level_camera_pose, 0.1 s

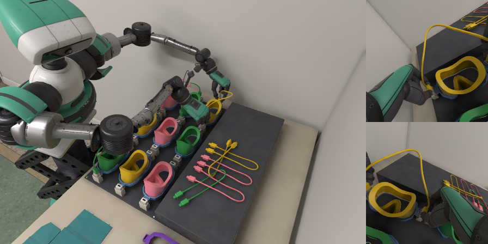R 87 730 806, 16 97 20, 83 -3 -55, 3, tips 16 33 124, 16 57 125, 7 45 63, -10 43 56, -22 42 51. L 178 732 964, 0 99 -15, -89 7 45, 2, tips 14 -34 124, 16 -58 125, 7 -45 63, -10 -43 56, -22 -41 51. Base. Camera 740, 0 67 74, 100 0 0
R522682452516597520583497445003t500500500i500500500m500500500r500500500l500500500 L545683491500599485411507545002t500500500i500500500m500500500r500500500l500500500 B500500500

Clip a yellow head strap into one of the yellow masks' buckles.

R522684452516597520583498445000t505535484i507466481m500500501r500499500 L545688491499599485411506545000t506465483i507535480r500501501
